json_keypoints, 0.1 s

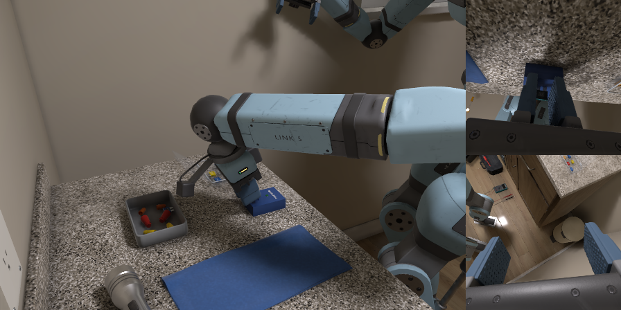R 518 -60 317, -7 73 -68, 87 38 32, 94. L 480 509 43, -22 -28 -93, 70 -71 5, 18. Camera 279 1070 407, 34 -84 -43, -93 -36 -3
{"right": {"points": [526.5, -147.6, 398.3, 468.9, -81.3, 298.7, 568.0, -38.4, 335.0]}, "left": {"points": [506.2, 543.2, 154.7, 493.0, 495.6, 43.7, 466.4, 522.5, 41.8]}}

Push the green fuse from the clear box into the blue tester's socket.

{"right": {"points": [526.7, -147.4, 398.2, 469.0, -81.1, 298.5, 568.2, -38.2, 334.8]}, "left": {"points": [505.4, 542.3, 151.4, 485.8, 501.1, 39.9, 471.7, 515.3, 38.9]}}
